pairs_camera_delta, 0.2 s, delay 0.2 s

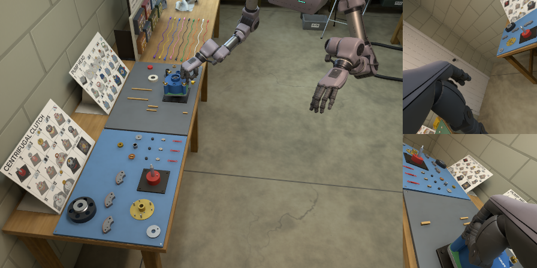R -78 -278 1834, -24 79 56, -80 16 -57, 0, tips 21 44 81, 20 43 123, 5 43 74, -11 40 66, -27 38 60. L 452 -109 1258, 0 90 43, 77 -27 58, 96, tips 15 12 123, 26 -105 124, 5 -106 125, -16 -106 122, -40 -102 103. Base. Camera 1213, 0 -71 -70

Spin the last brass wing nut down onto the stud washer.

R: position x=+0 y=-13 z=-12 rotation rx=-0.1 ry=+0.0 rz=+0.0 thumb thumb_x=+1 thumb_y=+0 thumb_z=+0 index index_x=+1 index_y=+7 index_z=+2 middle middle_x=+0 middle_y=+0 middle_z=+0 ring ring_x=+0 ring_y=+0 ring_z=+0 little little_x=+0 little_y=+0 little_z=+0 | L: position x=+0 y=+0 z=+0
